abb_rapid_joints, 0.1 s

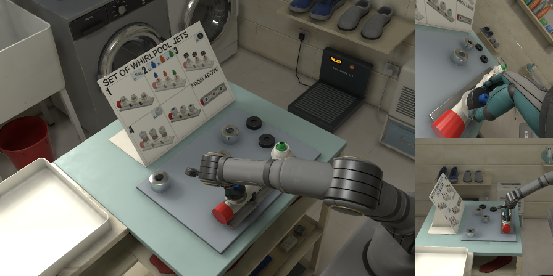R joints -68 38 -52 98 -8 64 106, 466 95 941, 1 0 -100, 16 -99 0, 44, tips 13 9 105, 18 66 106, 4 67 105. Torso joints 540. Base. Camera -15 642 1849, 51 -49 -70, -73 -68 -6
MoveAbsJ [-67.6,37.8,-51.7,97.9,-8.3,64.4,105.6], vmax, fine, tool0;
g_MoveTo 44.5;
Set_thumb [12.9,9.2,104.8];
Set_index [17.7,65.8,105.6];
Set_middle [3.6,66.7,105.4];
Set_torso [540.4];
Set_base [0.0,0.0,0.0];

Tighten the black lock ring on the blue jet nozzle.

MoveAbsJ [-56.0,50.5,-50.9,78.3,7.9,89.9,125.7], vmax, fine, tool0;
g_MoveTo 29.5;
Set_thumb [13.2,25.1,102.8];
Set_index [17.6,58.0,104.6];
Set_middle [3.4,61.6,104.1];
Set_base [0.0,-0.1,0.0];
